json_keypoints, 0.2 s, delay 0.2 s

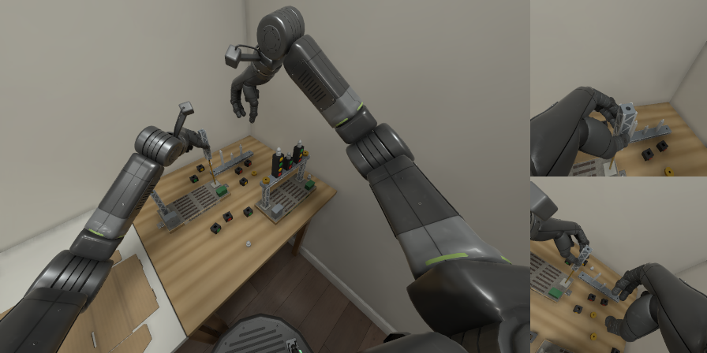R 602 -89 343, -1 -1 -100, 87 49 -1, 33, tips 15 23 124, 23 71 126, 6 71 125, -10 40 66, -22 39 59. L 655 54 228, 40 -59 -70, -85 -52 -5, 13, tips 15 -33 124, 24 -61 125, 6 -61 125, -10 -43 56, -22 -41 51. Base. Head -14 41. Camera 111 -20 590, 68 -18 -71, -24 -97 2
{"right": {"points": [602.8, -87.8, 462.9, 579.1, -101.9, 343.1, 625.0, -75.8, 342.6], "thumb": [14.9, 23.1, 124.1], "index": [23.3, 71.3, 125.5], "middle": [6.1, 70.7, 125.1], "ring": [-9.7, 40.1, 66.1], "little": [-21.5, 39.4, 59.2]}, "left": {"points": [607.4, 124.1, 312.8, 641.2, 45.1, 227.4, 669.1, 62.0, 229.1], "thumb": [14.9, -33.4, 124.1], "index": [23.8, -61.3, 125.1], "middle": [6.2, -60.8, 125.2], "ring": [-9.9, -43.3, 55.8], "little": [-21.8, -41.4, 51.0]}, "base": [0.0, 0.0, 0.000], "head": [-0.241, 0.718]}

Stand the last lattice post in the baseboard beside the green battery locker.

{"right": {"points": [602.6, -87.8, 462.9, 578.8, -101.7, 343.1, 624.9, -75.6, 342.6], "thumb": [15.0, 22.5, 124.1], "index": [22.8, 71.5, 125.2], "middle": [6.0, 71.0, 125.1], "ring": [-9.8, 40.2, 65.9], "little": [-21.4, 39.4, 59.2]}, "left": {"points": [607.0, 125.0, 303.0, 646.2, 49.2, 218.0, 663.3, 59.6, 219.1], "thumb": [16.8, -53.6, 116.8], "index": [22.0, -52.0, 122.3], "middle": [5.4, -50.6, 121.1], "ring": [-10.0, -42.7, 56.0], "little": [-21.1, -40.6, 51.8]}}
